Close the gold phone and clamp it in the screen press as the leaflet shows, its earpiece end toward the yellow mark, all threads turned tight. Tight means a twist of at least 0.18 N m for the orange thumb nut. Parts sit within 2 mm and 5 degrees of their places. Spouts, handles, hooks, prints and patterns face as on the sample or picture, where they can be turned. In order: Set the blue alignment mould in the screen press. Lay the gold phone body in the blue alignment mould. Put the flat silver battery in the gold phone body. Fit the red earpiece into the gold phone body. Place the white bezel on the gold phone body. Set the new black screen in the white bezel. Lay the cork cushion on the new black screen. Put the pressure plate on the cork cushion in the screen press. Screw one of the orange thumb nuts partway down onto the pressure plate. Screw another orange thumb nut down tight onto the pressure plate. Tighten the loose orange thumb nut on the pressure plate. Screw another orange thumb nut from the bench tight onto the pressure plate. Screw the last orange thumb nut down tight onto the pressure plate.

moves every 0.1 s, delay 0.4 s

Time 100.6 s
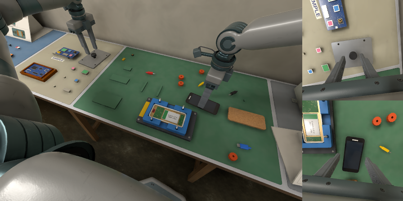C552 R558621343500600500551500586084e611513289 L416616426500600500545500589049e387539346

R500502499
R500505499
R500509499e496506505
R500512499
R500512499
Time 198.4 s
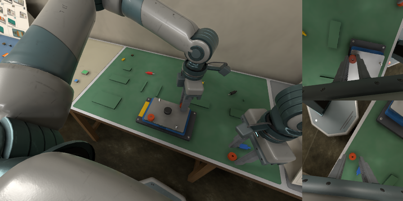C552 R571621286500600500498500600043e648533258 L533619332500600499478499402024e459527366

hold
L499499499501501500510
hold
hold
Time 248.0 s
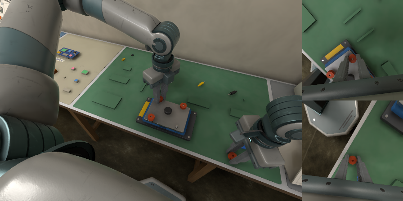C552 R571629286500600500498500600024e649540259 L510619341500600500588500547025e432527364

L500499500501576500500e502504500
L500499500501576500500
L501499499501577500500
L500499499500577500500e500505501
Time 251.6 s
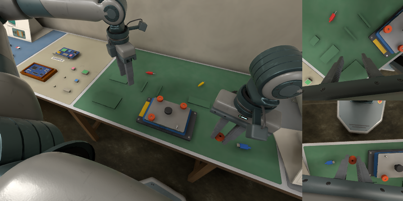C552 R551608296501600500405501532024e633527276 L474606360500600500557499418060e390532348

R467499516501443500500e471510527
R467500516501443500500e472510525
R468500516500443500500e471511524
R469500515500444501500e473511521
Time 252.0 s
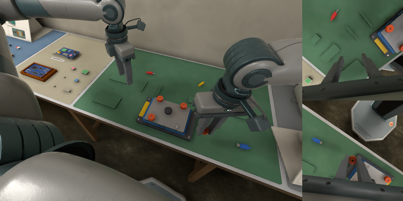C552 R542608301500600500403500477024e624529285 L474606360500600500557500418060e390532347

R472504513500450501500
R478509510501460500500
R485513507501473500500
R492514504501485500500
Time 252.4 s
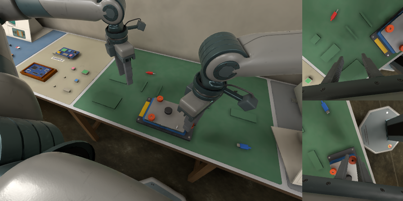C552 R531608306500600500435500424024e614532293 L474606360500600500557500418060e390532347

R496511500
R499506499
hold
hold
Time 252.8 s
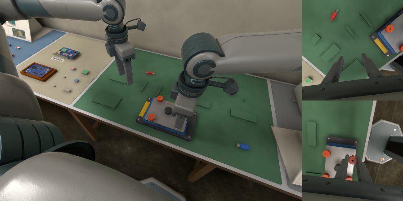C552 R525612309500600500467500406024e609536297 L474606360500600500557500418060e390532347

hold
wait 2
R502499499
hold
hold
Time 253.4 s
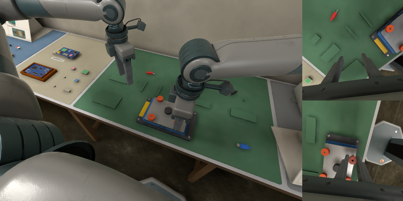C552 R525613309500600500468500405024e609537298 L474606360500600500557500418060e390532347

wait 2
R500501498
R500502498
R500504498
R501505498
R501506498
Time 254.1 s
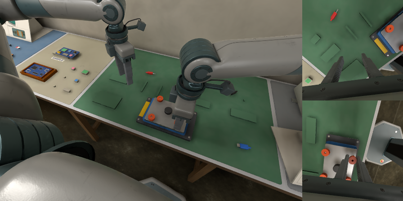C552 R525613309500600500468500405024e609537298 L474606360500600500557500418060e390532347

R501506498
R500507498
R500506499
R500505499
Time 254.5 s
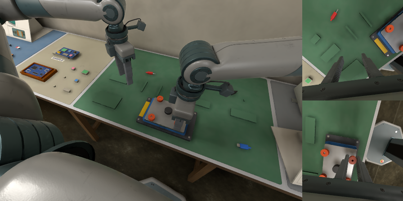C552 R525615309500600500468500405024e609539298 L474606360500600500557500418060e390532347

R500504499
hold
hold
hold
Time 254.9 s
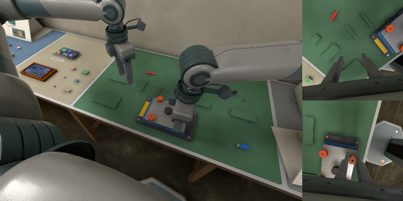C552 R525617309500600500468500405024e609540298 L474606360500600500557500418060e390532347

R500499498500522500500
R500500498500545500500
R500500498500564500500e499495500
R500500499500571500500
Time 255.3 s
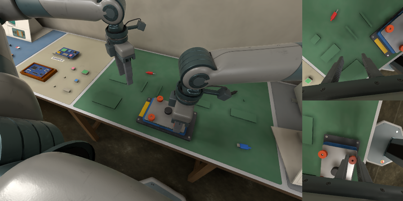C552 R525618309500600500468500405024e609541298 L474606360500600500557500418060e390532347

R500500499500573500500
R501500499500574500500
R501499499500575500500
R501499499500575500500
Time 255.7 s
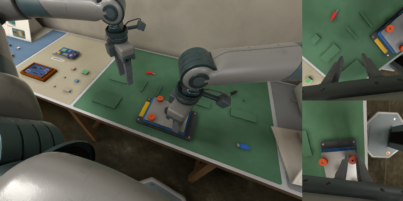C552 R525618309500600500422500437024e609539298 L474606360500600500557500418060e390532347

R501499499500575500500e501494499
R502499499500574500500
R502499499500574500500
R502499499500574500500
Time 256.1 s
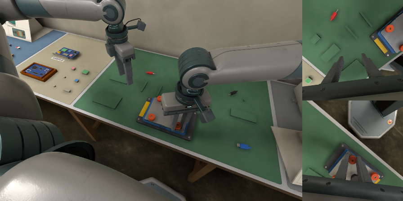C552 R525618309500600500401500515024e609538298 L474606360500600500557500418060e391532348

R502499499500575500500
R503499499500575500500e499493499
R503499499500575500500
R503499498500575500500
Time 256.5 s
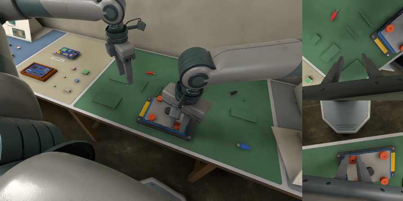C552 R525618309500600500443500582024e608536298 L474606360500600500557500418060e391532347

R503499498500574500500
R503499498500574500500e497492499
R503499497500574499500
R503499497500575500500
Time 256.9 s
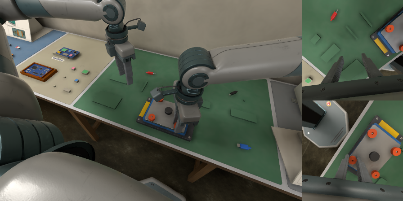C552 R525618309499600500522500598024e608534298 L474607360500600500557500418060e391532347

R502499497499575500500 L500498499
R502499497499575500500e498491499
R502499496499574500500
R502499496499574500500
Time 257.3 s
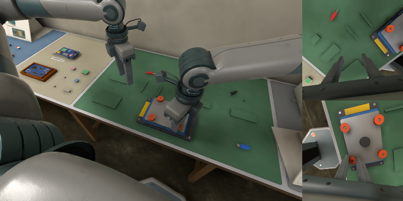C552 R525618309499600500586500550024e608532297 L474606359500600500557500418060e391532347

R501499496499574500500
R501499496499574500500
R501499496500574500500
R500499497500571501500e497491499
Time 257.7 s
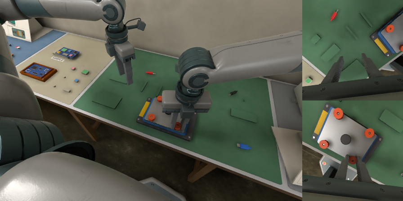C552 R525618309500600501596500471024e607528297 L474606360500600500557500418060e390532347

R500499497500552501500
hold
hold
hold
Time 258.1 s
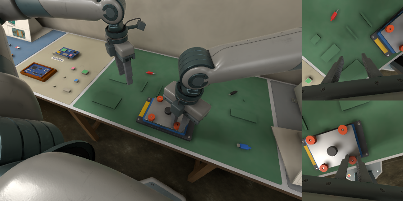C552 R525618309500600500553500415024e606526297 L474606360500600500557500418060e390532347

hold
hold
R500499497500500500510
R500499497500500500509
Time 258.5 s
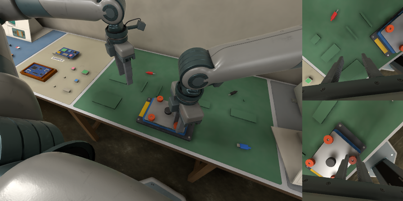C552 R526618309500600500520500402024e605525297 L474606360500600500557500418060e390532347

hold
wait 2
R500499499
R500500500500487500500
R500500500500465500500
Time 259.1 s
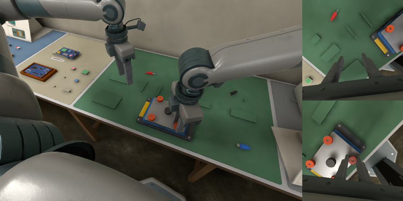C552 R525618309500600500519500402034e605524297 L474606360500600500557500418060e390532347

R500499499500445500500
R501499499500433500500
R501499498500428500500e505509500
R501499499500426500500
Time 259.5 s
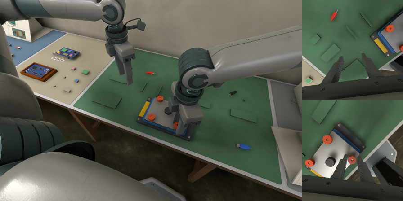C552 R525618309500600500526500403033e605525297 L474606360500600500557500418060e390532347

R500499499500425500500
R500499499500425500500
R500500499500425500500e503509501
R500500498500425500500
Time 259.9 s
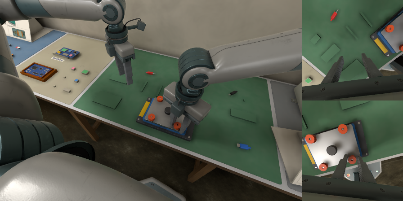C552 R526618309500600500588500453033e606528297 L474606360500600500557500418060e390532347

R500499499500425500500
R500499499500425500500
R501499499500426500500
R501500499501426500500e502507500
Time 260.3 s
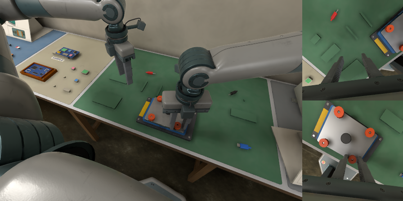C552 R525618309500600500594500534033e607531297 L474606360500600500557500418060e390532347

R501499499501426500500
R500499499501425500500
R500499499500425500500
R500499498500425500500
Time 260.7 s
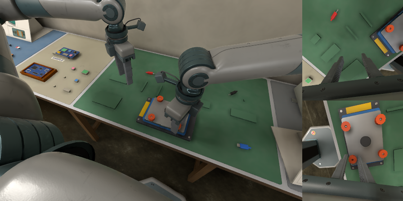C552 R525618309500600500539500592033e608534298 L474606360500600500557500418060e390532347

R500500498500425500500e500506501
R500499499501425500500
R500499499501425500500
R500499499500425500500
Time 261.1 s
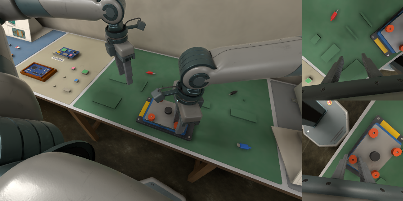C552 R525618309500600500459500591033e608536298 L474606360500600500557500418060e390532347

R501499499500426500500
R501499499500426500500e501505500
R501500498500426500500
R500500498500425500500
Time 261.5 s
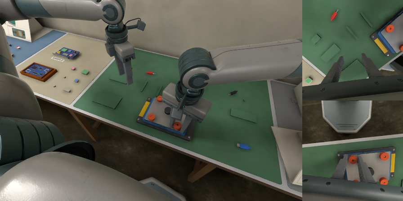C552 R525618309500600500409500541033e608538298 L474606360500600500557500418060e390532347

R500500499500425500500
R500499499500425500500
R500499499500438500500e502503500
R500499499500460500500
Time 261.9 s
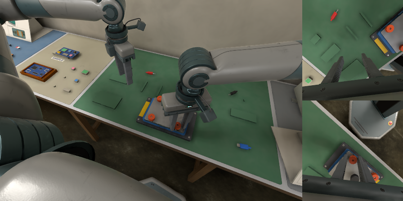C552 R526618309500600500413500451033e609540298 L474606360500600500557500418060e390532347

hold
R500499499500493500500
R501499499501498500485
hold
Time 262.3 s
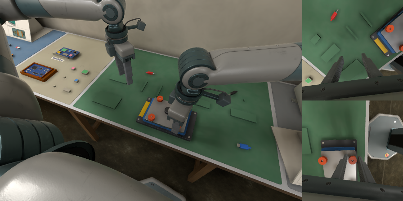C552 R525618309500600500461500408033e609541298 L474606360500600500557500418060e390532347

hold
hold
R500499498500512501500
R500499498500534501500
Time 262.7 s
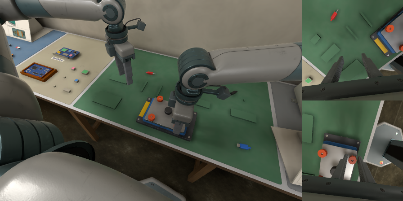C552 R525618309500600500471500404025e609541298 L474606360500600500557500418060e390532347

R500499498500555500500
R500499498500568500500
R501499499500573500500e501494499
R501499499500574500500
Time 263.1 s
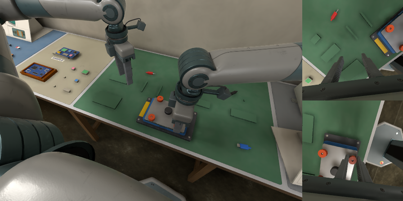C552 R526618309500600500466500406025e609541298 L474606360500600500557500418060e390532347

R501499499500575500500
R501499499500575500500
R501499499500575500500 L501499499
R502499499500575500500
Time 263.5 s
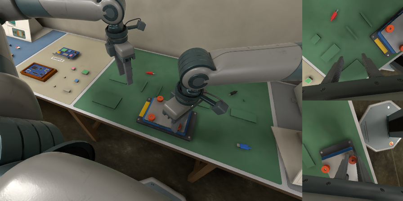C552 R525618309500600500412500452025e609539298 L474606360500600500557500418060e390532347

R502499499500575500500e500493499
R502499499500575500500
R502499499500575500500
R502499499500575500500
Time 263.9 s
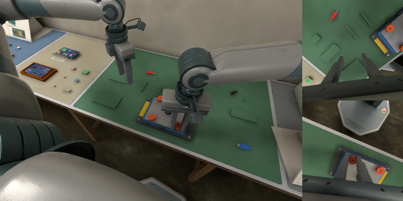C552 R525618309500600500409500542025e608538298 L474606360500600500557500418060e391532347

R502499498500575500500
R503499498500575500500e499494499
R503499498500575500500
R503499498500575500500
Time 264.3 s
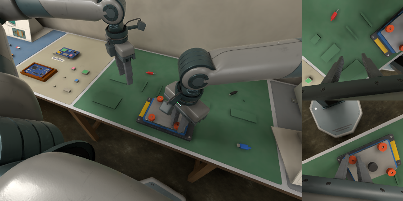C552 R525619309500600500470500595025e608536298 L474607360500600500557500418060e391532347

R503499498500575500500e498493499
R503499497500574500500
R502499497500574500500
R502499497500575500500e498491499
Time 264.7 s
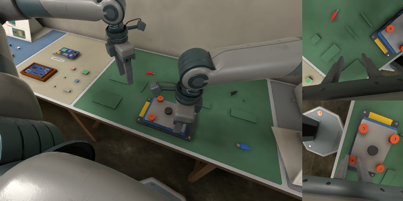C552 R525619309500600500550500587025e608534298 L474607360500600500557500418060e391532347

R502499497499575500500
R502499497499575500500
R502499497499575500500
R501499497499575500500e499491499
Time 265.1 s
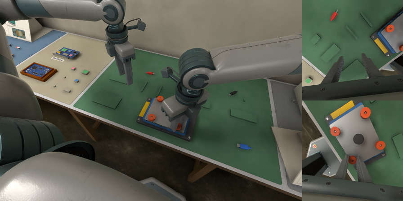C552 R525619309500600501597500523025e607531297 L474606360500600500557500418060e391532347

R501499497499575500500
R501499497500575501500
R501499497500562501500
R501499497500540501500
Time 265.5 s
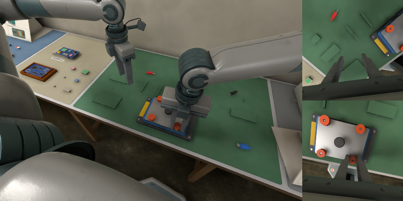C552 R525618309500600501582500443025e606528297 L474606360500600500557500418060e391532347

hold
hold
hold
hold
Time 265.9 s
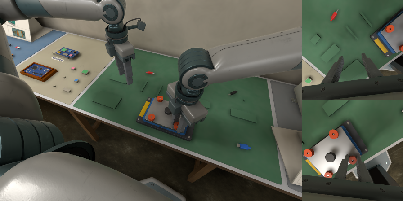C552 R526618309500600500526500403025e606526297 L474606360500600500557500418060e391532347

R500499498500500500510
R500499498500500500509
hold
R500499499
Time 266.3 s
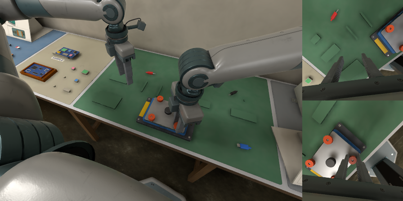C552 R526618309500600500520500402025e606526297 L474606360500600500557500418060e391532347

R500499499500496501500
R500499499500477500500
R501499498500455500500e503505500
R500499499500437500500
